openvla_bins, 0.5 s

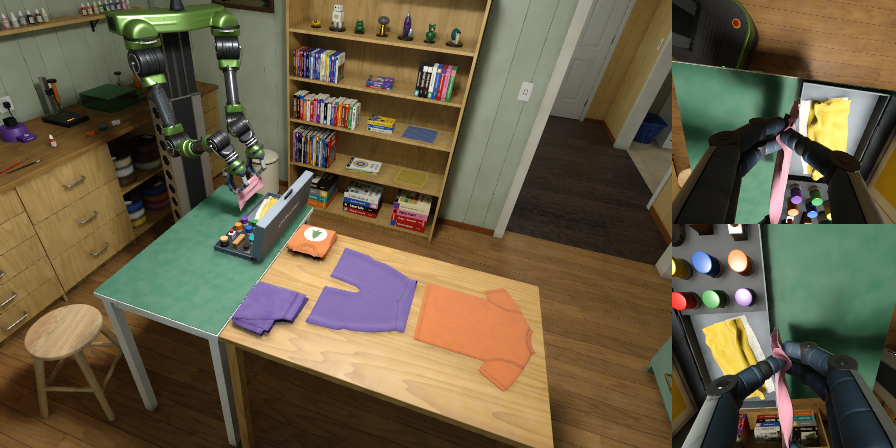R -439 -150 1784, -6 81 59, -95 -23 21, 0, tips 0 -5 142, 12 6 144, -12 6 145. L -382 -241 1916, -6 81 58, 95 22 -21, 0, tips 0 4 142, 12 -8 145, -12 -7 144. Base. Camera 1895, 6 -81 -58

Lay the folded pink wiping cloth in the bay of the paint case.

172 139 117 128 128 128 0 128 128 128 128 128 128 128 128 128 170 140 117 128 128 128 0 128 128 128 128 128 128 128 128 128 128 128 128
